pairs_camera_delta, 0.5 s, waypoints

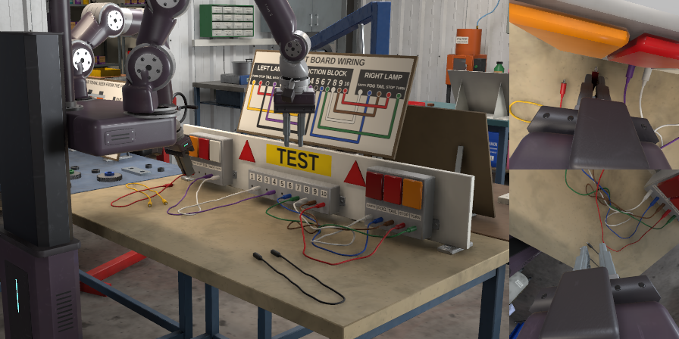R 93 -69 1575, 0 94 35, 100 1 -3, 21. L -219 5 2169, 29 84 46, 69 16 -71, 11. Base. Camera 530, 0 -98 -21

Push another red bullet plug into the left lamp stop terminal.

R: position x=+0 y=+0 z=+0 rotation rx=-0.2 ry=+0.1 rz=-0.1 | L: position x=+12 y=-4 z=+13 rotation rx=+0.1 ry=-0.2 rz=-0.1 grip=-11 | base forward=+0 left=+0 turn_left=+0.0
